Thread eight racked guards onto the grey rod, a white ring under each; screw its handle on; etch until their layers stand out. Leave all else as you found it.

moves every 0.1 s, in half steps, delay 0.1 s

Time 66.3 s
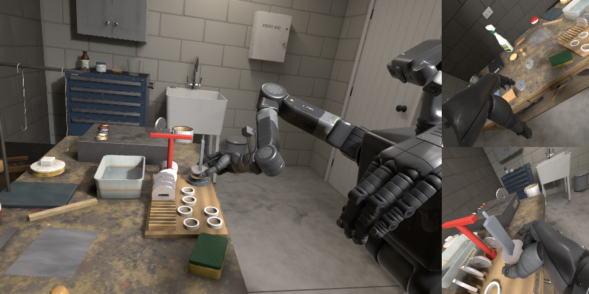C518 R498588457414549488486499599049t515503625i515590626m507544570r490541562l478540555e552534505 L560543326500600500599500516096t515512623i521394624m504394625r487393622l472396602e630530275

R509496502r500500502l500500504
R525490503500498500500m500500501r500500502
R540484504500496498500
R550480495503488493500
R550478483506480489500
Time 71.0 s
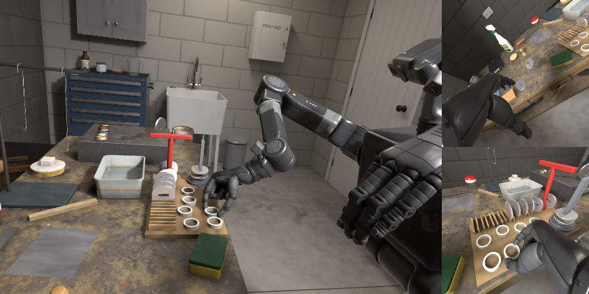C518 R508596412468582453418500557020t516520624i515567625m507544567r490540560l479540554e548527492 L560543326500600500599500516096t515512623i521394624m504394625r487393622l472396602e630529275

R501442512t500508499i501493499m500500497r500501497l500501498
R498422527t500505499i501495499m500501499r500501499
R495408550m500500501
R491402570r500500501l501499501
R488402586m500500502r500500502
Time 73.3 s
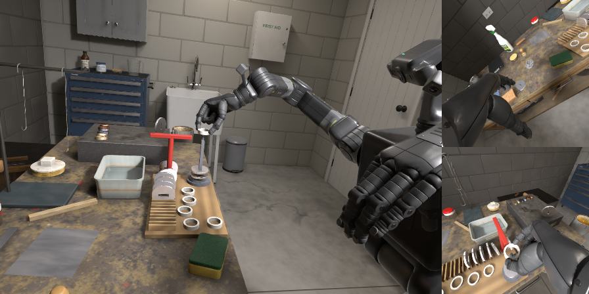C518 R496555458467582453418500557021t516520624i515568625m507545566r490542559l479540553e580527530 L560543326500600500599500516096t515512623i521394624m504394625r487393622l472396602e630530275

hold
R502504500
R502510500
R500520500
R500524500
R500526500
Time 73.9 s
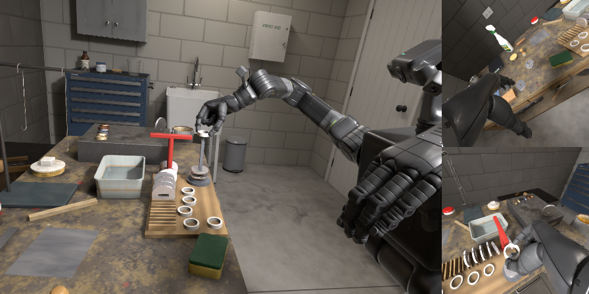C518 R496557458467582453418500557021t516520624i515568625m507545566r490542559l479540553e580528530 L560543326500600500599500516096t515512623i521394624m504394625r487393622l472396602e630530275

R502526500
R502530502
R502538502
R500556502
R502574500e495520503
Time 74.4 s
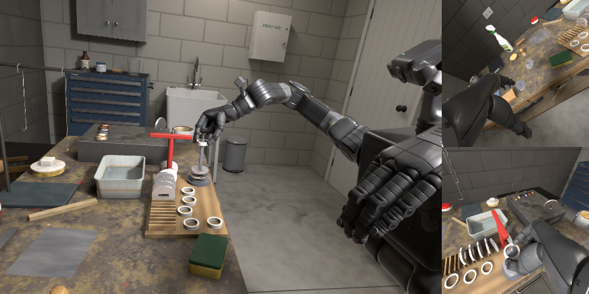C518 R496565458467582453418500557021t516520624i515568625m507545566r490542559l479540553e579531530 L560543326500600500599500516096t515512623i521394624m504394625r487393622l472396602e630530275

R502580500e495520503
R502574500e492518500
R502556500
R502534500
hold
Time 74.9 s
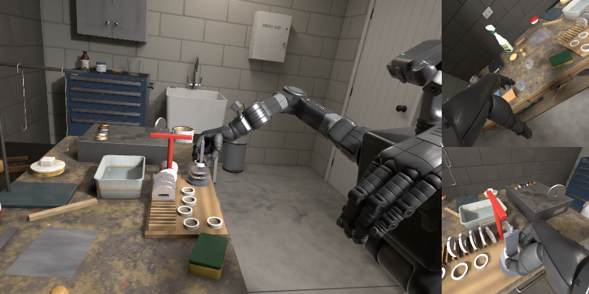C518 R496582458467582453418500557021t516520624i515568625m507545566r490542559l479540553e578536531 L560543326500600500599500516096t515512623i521394624m504394625r487393622l472396602e630530275

hold
hold
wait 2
R500498500500502500500t501503500i500498500
R502500500500504500500t501500500i500499500
R502500500500506500500t500499500i500501500
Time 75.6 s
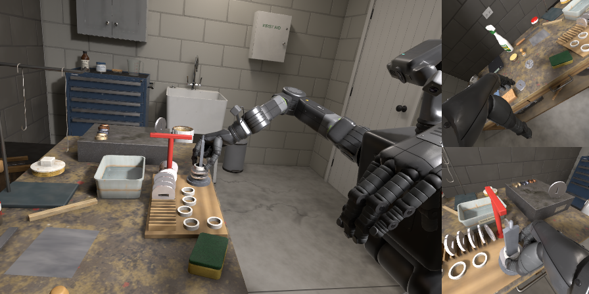C518 R496584458467582453418500558022t516520624i515568625m507545566r490542559l479540553e577536531 L560543326500600500599500516096t515512623i521394624m504394625r487393622l472396602e630530275

R502500500500506500500t499498500i500501500
R502498500500506500500t499498500i500502500
R502498500500506500500t500497500i500503500
R504498501500506500500t500492500i500511500m500499503r500500502l500499502
R504498501500506500500t500487500i500516500m500499505l500498503
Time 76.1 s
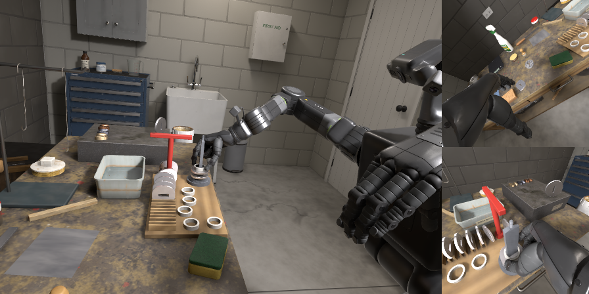C518 R496584458464582455421500562027t515516624i515571626m507545566r490542559l479540553e576536530 L560543326500600500599500516096t515512623i521394624m504394625r487393622l472396602e630530275

R510494510t500484500i500519500m499500506
R520488518t500487500i500515500m499500505r500500502l500499503
R538482526t500494500
R558482520504498499500m500500502r500500502
R572490493508494498500r500500502l501500502
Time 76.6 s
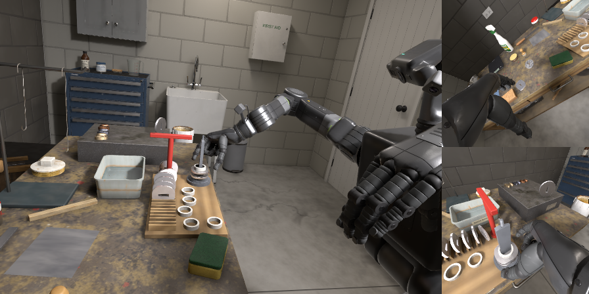C518 R501582462464582456423500564055t515499624i515594626m506544573r490541562l479538557e579537532 L560543326500600500599500516096t515512623i521394624m504394625r487393622l472396602e630530275

R577498459512490497500e499482494
R563504431519486494500r500500502
R540506420527482492500r500499501l500501501
R502504422534476488500
R471498431540472487500r500499501
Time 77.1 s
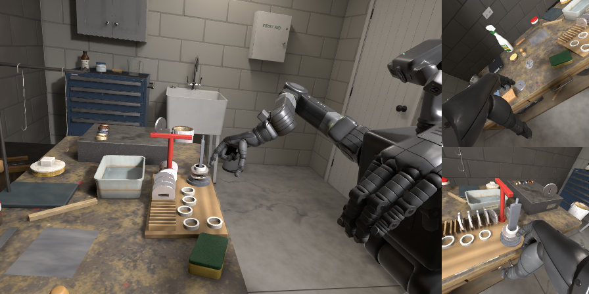C518 R515583450471589466416493554055t515499624i515594626m506544574r490541565l479539559e577532529 L560543326500600500599500516096t515512623i521394624m504394625r487393622l472396602e630530275

R448494438546470486500
R439492437548466487500
R436492440548466487500e442448394
R436492442548466486500e448460391
R436492442548466487500e452472392
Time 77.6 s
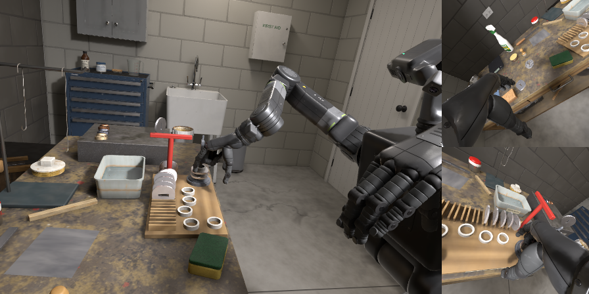C518 R505583437485599494405487530055t515499624i515594626m506544574r491540566l479539560e560518506 L560543326500600500599500516096t515512623i521394624m504394625r487393622l472396602e630530275

R436492440548466487500e454486389
R430488440548466487500e459492386
R424484441546468488500e467496384
R419484446545468488500e468512388
R422488451539472492500e469530402
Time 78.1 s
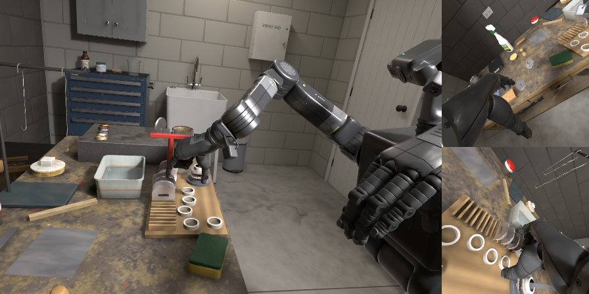C518 R488581424493595531400493498055t515499624i515594626m506544574r491540566l479539560e550514479 L560543326500600500599500516096t515512623i521394624m504394625r487393622l472396602e630530275

R442506468527480494500e469546433
R463524481518488496500e477544458
R483530496e484534483
R494522501e489524494
Re495514505
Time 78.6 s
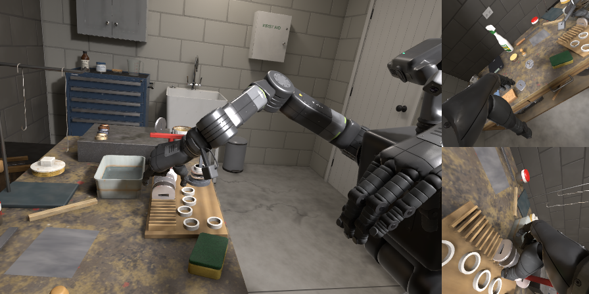C518 R475583416492586550402501482055t515499624i515594626m506544574r491540566l479539560e545522463 L560543326500600500599500515096t515512623i521394624m504394625r487393622l472396602e630529275

R503504503
hold
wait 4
R501498504
R501498506
hold
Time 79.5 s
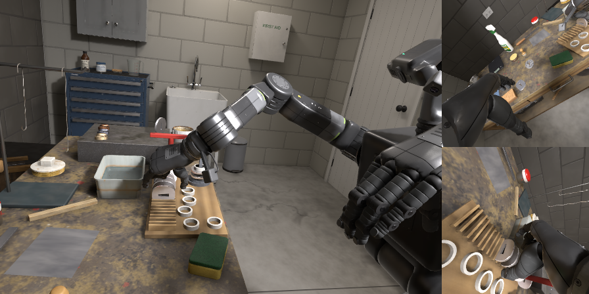C518 R476584416491586549402500482055t515499624i515594626m506544574r491540566l479539560e544524463 L560543326500600500599500516096t515512623i521394624m504394625r487393622l472396602e630530275

R501498504
hold
hold
R500512502500498500500t500505500i500496500
R500526502t500511500i500490500
R498536502t500512500i500489500
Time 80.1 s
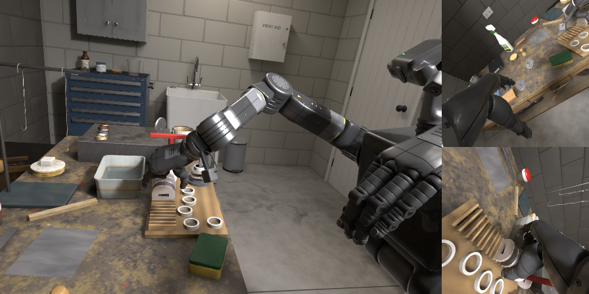C518 R475584416491587549402500482054t515499624i515594626m506544574r491540566l479539560e544524464 L560543326500600500599500516096t515512623i521394624m504394625r487393622l472396602e630530275

R498532502t500511500i500490500
R500520502t500511500i500490500
Rt500499500i500496500
Rt501506500i501495500m500500499r500500499l500500499
R500500502t502513499i502488499m500500497r500500497l500500497
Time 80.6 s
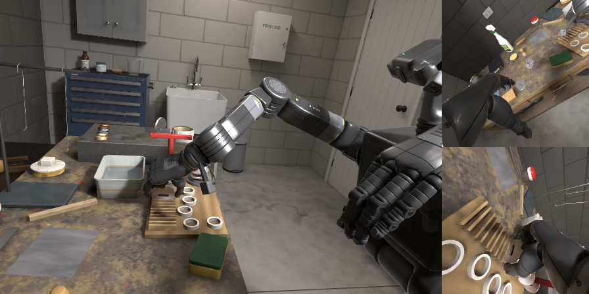C518 R475591416491586550402500481037t514510625i515582626m506544574r491540566l479539560e543527463 L560543326500600500599500516096t515512623i521394624m504394625r487393622l472396602e630530275

Rt502518498i502484498
Rm500500497r500500497
Rt502519497i501483497m500500497r499500497l501501498
Rt502519498m500500497l501501498
Rm500500497r500500497l501501498
Rm500500497r500501497l500500498
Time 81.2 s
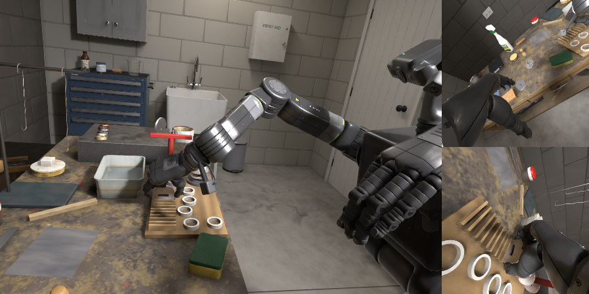C518 R475591416491586549402500481036t515511624i515581625m506544569r490540561l479540556e543527463 L560543326500600500599500516096t515512623i521394624m504394625r487393622l472396602e630530275

R500492502
R502482502i502483498m500500497r500501497l500500498
R503460503498500502500
R506440507495504505500m500500497r500501498l500501498
R510426516488510511500
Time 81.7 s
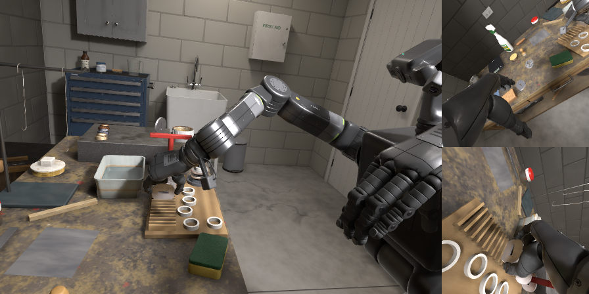C518 R475587416490587549402500481036t516512624i515581625m506544564r490541557l479540552e543526464 L560543326500600500599500516096t515512623i521394624m504394625r487393622l472396602e630530275

R516426525481516514500
R522434536472524520500m500501499r499501499l500501499
R525444542466530524500
R528452545463532526500
R529454547461534527500
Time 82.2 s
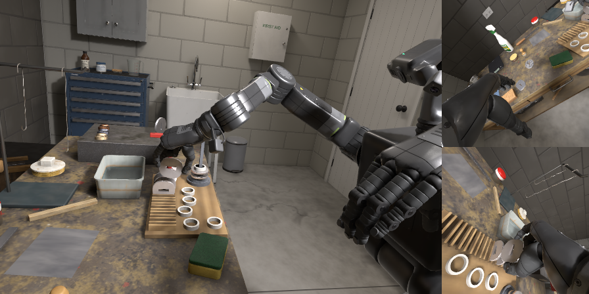C518 R479572423484593532401483501036t516512624i515581625m506545562r490543555l478542551e548518475 L560543326500600500599500516096t515512623i521394624m504394625r487393622l472396602e630530275

R531454547461534527500
R531456547461534529500
R531456547463534528500
R531458547463534526500
R530456545461534527500
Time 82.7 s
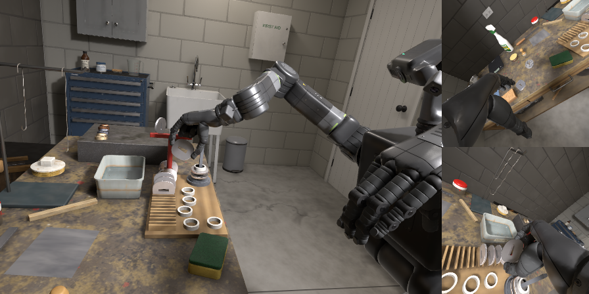C518 R484563432470595510411468532036t516512624i515581625m506545562r490543555l478542551e554515491 L560543326500600500599500516096t515512623i521394624m504394625r487393622l472396602e630530275

R530458545461534527500
R531464547461534529500
R528474545463534528500
R526486544463534528500
R526496544461534527500
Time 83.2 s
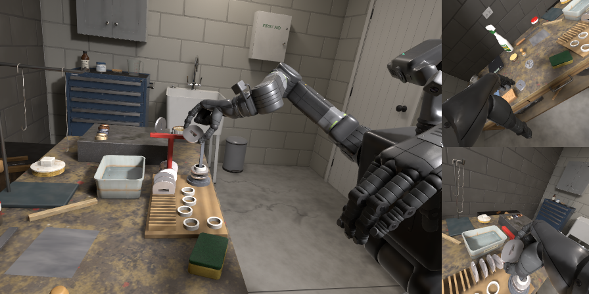C518 R490554443446584490435467568036t516512624i515581625m506545562r490543555l478542551e560516503 L560543326500600500599500516096t515512623i521394624m504394625r487393622l472396602e630530275

R526506544461534527500
R524508544461534527500
R523508542463532528500
R523508540463532528500
R522512534465530526500e503518516
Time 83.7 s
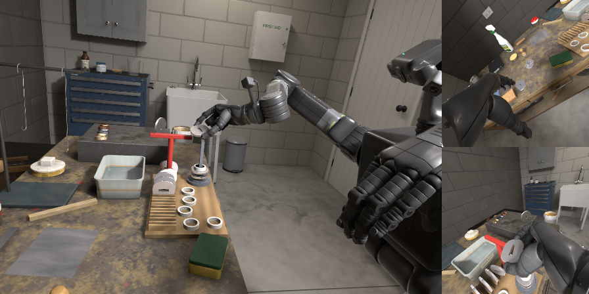C518 R495555453426565483463482591036t515512624i515581625m506545562r490543555l478542551e562522511 L560543326500600500599500516096t515512623i521394624m504394625r487393622l472396602e630530275

R516514527470526521500
R512512516477520515500
R506510509486514509500e495502497
R505504503493506506500e499494494
R502500502
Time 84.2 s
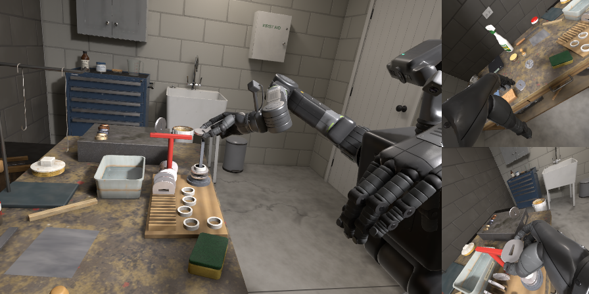C518 R497557458415550485482498598036t515512624i515581625m506545562r490543555l478542551e562525513 L560543326500600500599500516096t515512623i521394624m504394625r487393622l472396602e630530275

R502498502500500500500
R502498502
hold
R504500499500502500500
R503502497500504498500e496490489
R503508497500506498500e495484485
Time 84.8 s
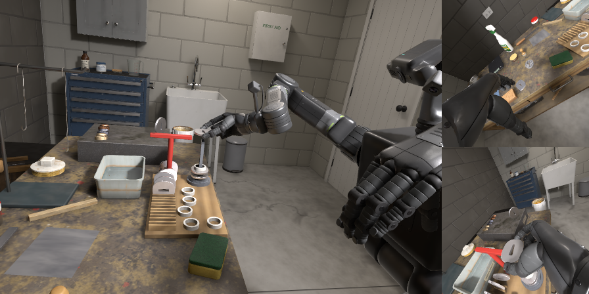C518 R497558458415550486482498598036t515512624i515581625m506545562r490543555l478542551e562524512 L560543326500600500599500516096t515512623i521394624m504394625r487393622l472396602e630530275

R504516499500506498500e495486485
R504522501e494496489
R502522502
R500516502
R502510502
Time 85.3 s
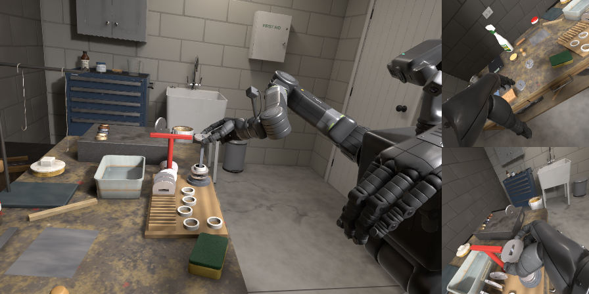C518 R497562457415551489486498599036t515512624i515581625m506545562r490543555l478542551e560523509 L560543326500600500599500516096t515512623i521394624m504394625r487393622l472396602e630530275

R504504501
R504500499
R504502499
R502504500
R502504502
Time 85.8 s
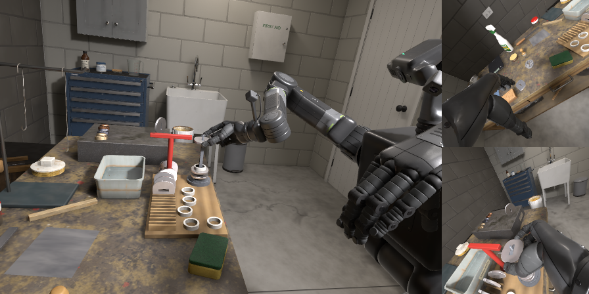C518 R497564457415551489486498599036t515512624i515581625m506545562r490543555l478542551e559524509 L560543326500600500599500516096t515512623i521394624m504394625r487393622l472396602e630530275

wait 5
R502496500
hold
hold
hold
R504510501
R504526501
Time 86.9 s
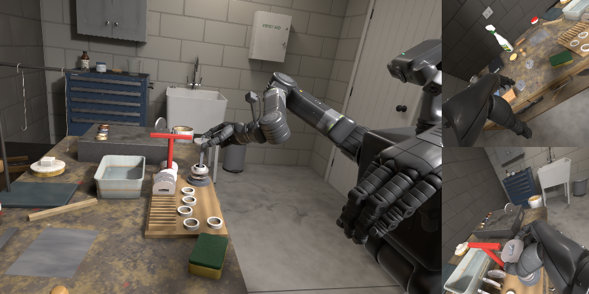C518 R497565457415551489486498599036t515512624i515581625m506545562r490543555l478542551e559524509 L560543326500600500599500516096t515512623i521394624m504394625r487393622l472396602e630530275

R502550502
R502568500
R502574500
R502566502
R502544502e488516492
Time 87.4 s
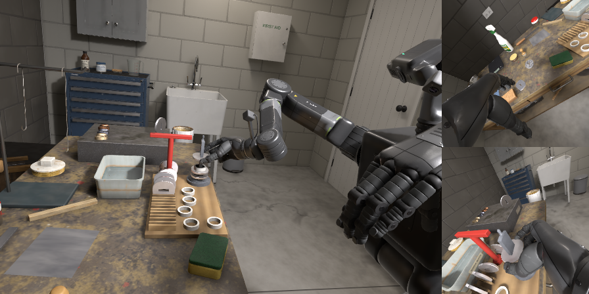C518 R497579457415551489486498599036t515512624i515581625m506545562r490543555l478542551e555530507 L560543326500600500599500516096t515512623i521394624m504394625r487393622l472396602e630530275

R504526501498500500500
hold
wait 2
R502498500t500514499i501486499
Rt500505500i500495500
Rt500499500i500501500
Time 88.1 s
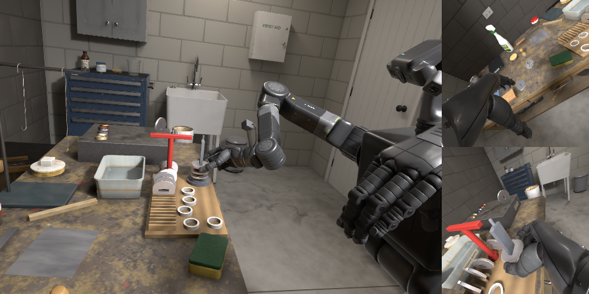C518 R498584457415551488486499599036t515512625i515582626m506545562r490543555l478542551e554532506 L560543326500600500599500516096t515512623i521394624m504394625r487393622l472396602e630530275

Rt500498500i500501500
Rt500498500i500501500
Rt500498500i500502500
Rt500495500i500505500m500499502r500499502l500499501
Rt500494500i500507500m500499506
Ri500505500r500500505l501498505
Ri500502500m500500506r500499504l501499503
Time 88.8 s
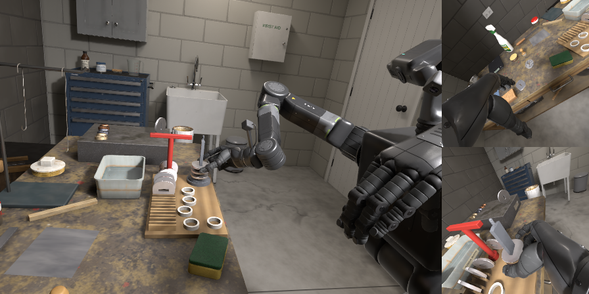C518 R498584457415551488486499599047t515505625i515590626m506544566r490542557l478541552e554532506 L560543326500600500599500516096t515512623i521394624m504394625r487393622l472396602e630530275

Rm500500506r500499507l501499506
R505498503m500500505
R509496502m500500504r500499504l501499504
R523490503r500500502
R539484502502496498500
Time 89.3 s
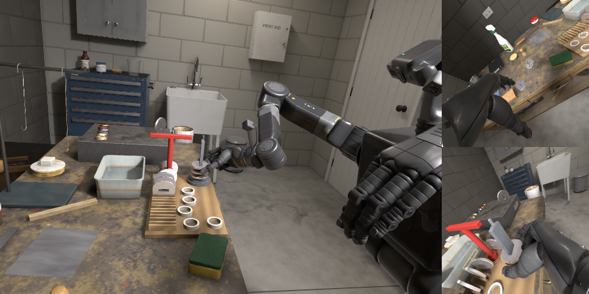C518 R498584457415551488486499599049t515504625i515590626m506544573r490540565l479539559e554532506 L560543326500600500599500516096t515512623i521394624m504394625r487393622l472396602e630530275

R550480495503488495500
R550478485506480490500
R537478472509468484500
R521480455510458479500
R509486437512454479500
